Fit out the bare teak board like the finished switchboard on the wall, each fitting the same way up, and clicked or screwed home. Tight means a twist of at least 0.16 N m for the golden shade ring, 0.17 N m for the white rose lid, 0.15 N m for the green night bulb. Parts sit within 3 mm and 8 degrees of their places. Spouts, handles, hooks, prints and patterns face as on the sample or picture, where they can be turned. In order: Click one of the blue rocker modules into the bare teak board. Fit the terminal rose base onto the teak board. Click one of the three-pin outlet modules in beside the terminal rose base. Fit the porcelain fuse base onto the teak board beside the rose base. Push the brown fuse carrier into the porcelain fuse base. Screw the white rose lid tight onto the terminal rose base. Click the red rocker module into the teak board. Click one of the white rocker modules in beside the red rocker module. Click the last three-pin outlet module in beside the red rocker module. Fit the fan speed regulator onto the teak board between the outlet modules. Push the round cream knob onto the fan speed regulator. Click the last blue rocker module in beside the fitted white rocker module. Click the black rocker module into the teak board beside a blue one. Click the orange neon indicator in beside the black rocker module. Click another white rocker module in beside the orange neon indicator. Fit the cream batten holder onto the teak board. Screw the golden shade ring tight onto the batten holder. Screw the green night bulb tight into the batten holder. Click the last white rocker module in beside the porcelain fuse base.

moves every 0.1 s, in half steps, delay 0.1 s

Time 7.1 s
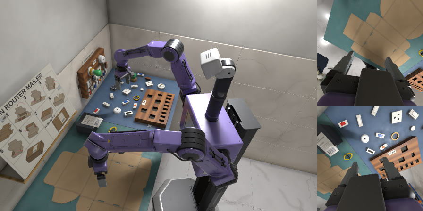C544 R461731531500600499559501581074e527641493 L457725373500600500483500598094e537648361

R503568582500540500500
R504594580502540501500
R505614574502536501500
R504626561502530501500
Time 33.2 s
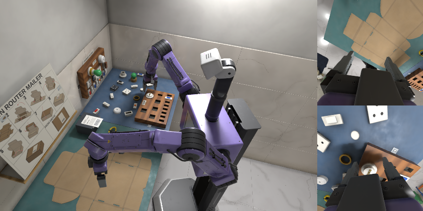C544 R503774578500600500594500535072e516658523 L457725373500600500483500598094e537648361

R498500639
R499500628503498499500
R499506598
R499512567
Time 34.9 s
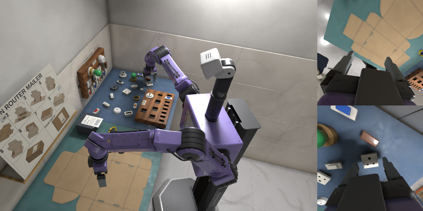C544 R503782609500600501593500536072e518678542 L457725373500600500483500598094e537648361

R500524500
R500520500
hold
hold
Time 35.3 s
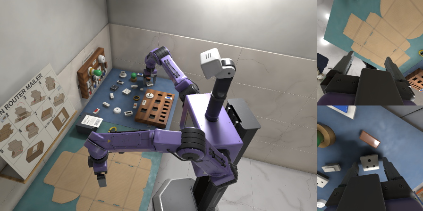C544 R503786609500600500593500536072e518680544 L457725373500600500483500598094e537648361

hold
R500500500
R500500500500500500460
R500500500500500500460
R500500500500500500460
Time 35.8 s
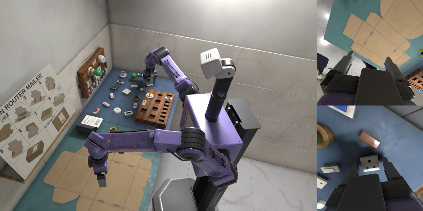C544 R503787609499600500593500536061e518681544 L457725373500600500483500598094e537648361

R500500500500500500490
R500500500500500500490
R500500500500500500490
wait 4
R501486498
R501468494500496500500
R506438476500488500500
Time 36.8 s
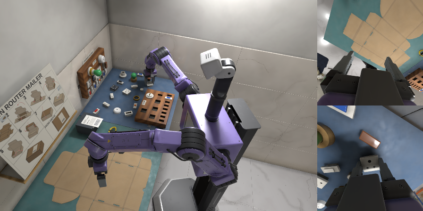C544 R503786609500600500593500536049e518680544 L457725373500600500483500598094e537648361

R514416454500478500500
R520412428500468500500
R527424409498458499500
R530452397499452497500
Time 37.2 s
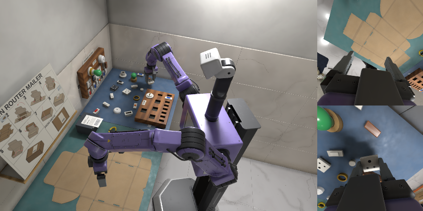C544 R504774602499600501588501547049e519669538 L457725373500600500483500598094e537648361

R532476392499448497500e516426437
R532492392499448497500e518438443
R532498392498448499500e523444447
R532498392498448499500
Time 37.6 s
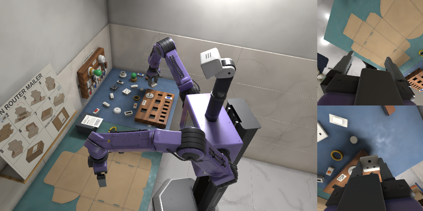C544 R509769585500600501572500570049e521656527 L457725373500600500483500598094e537648361

R533498390498448499500
R530500391498448499500
R530500391498450499500e523460447
R530500397500452500500e521466448
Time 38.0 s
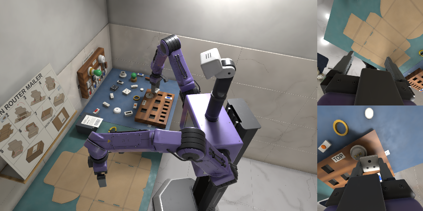C544 R514769568500600500549500587049e527648519 L457725373500600500483500598094e537648361

R527500407500456500500e515472450
R520504428500466500500e509482465
R514510454498476499500e502494481
R509522475e494504504
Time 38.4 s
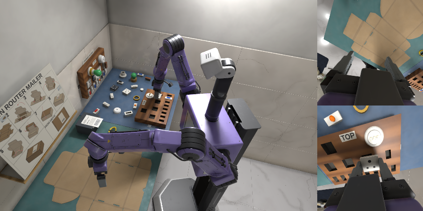C544 R518770553500600501527500596049e530643511 L457725373500600500483500598094e537648361

R504530491
R502530496
R500524500
R500514500
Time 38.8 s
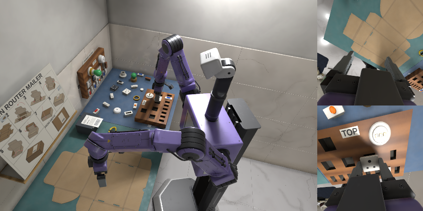C544 R519774551500600499524501597049e528644513 L457725373500600500483500598094e537648361

hold
hold
hold
R500502500
R500504500
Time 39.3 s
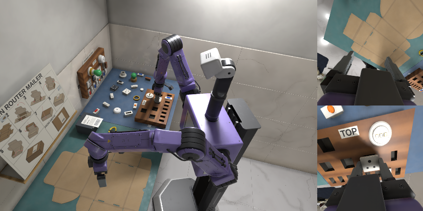C544 R519775551500600500524500597049e528645515 L457725373500600500483500598094e537648361

R500506500
R500508500
R500510500
R500512500
